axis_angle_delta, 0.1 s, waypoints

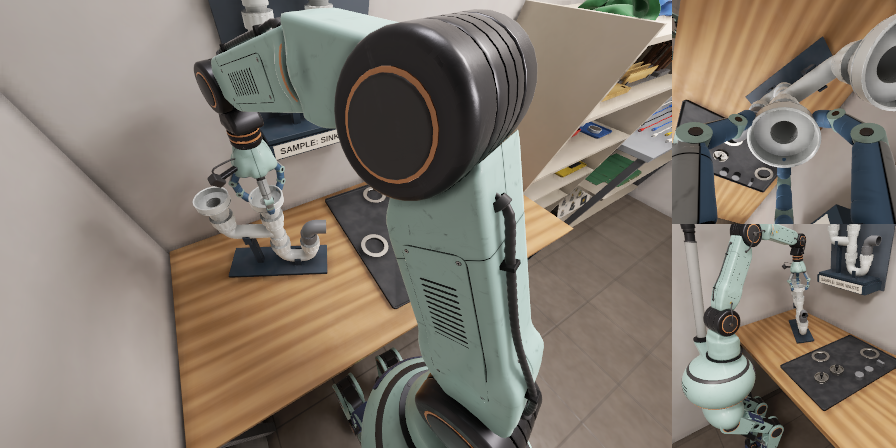R 484 134 307, -1 0 -100, 100 -2 -1, 73, tips 0 -43 145, 37 22 146, -40 23 146. Base. Camera 42 175 708, 56 -30 -78, -47 -88 0

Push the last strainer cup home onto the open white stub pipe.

position: 0.1 0.0 0.2; rotation: 0.07 -0.26 0.96 0.1; gripper: 5.8; thumb: 0.0 1.9 -0.4; index: -2.4 -1.4 -0.7; middle: 2.5 -1.5 -0.7
base: -0.1 0.0 0.0
